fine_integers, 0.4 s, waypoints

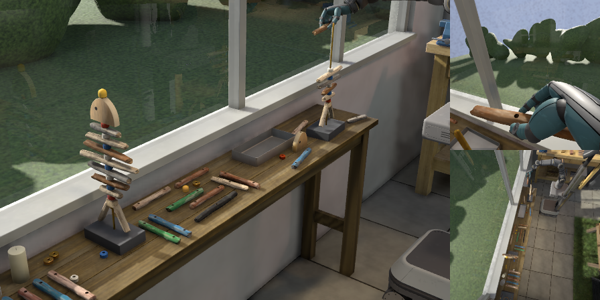R 577 235 404, -6 76 -64, 100 8 0, 10, tips 13 23 104, 13 54 106, 6 37 54. Base. Camera -591 2238 957, 58 -70 -42, -77 -64 0
57690,23544,40423,-16257,-17606,-7563,975,1294,2290,10435,1307,5364,10597,564,3686,5446,0,0,0

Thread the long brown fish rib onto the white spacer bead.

52154,27376,44952,-16130,-17661,-7536,0,1339,2860,10342,1313,4728,10384,561,3689,5464,0,4,0
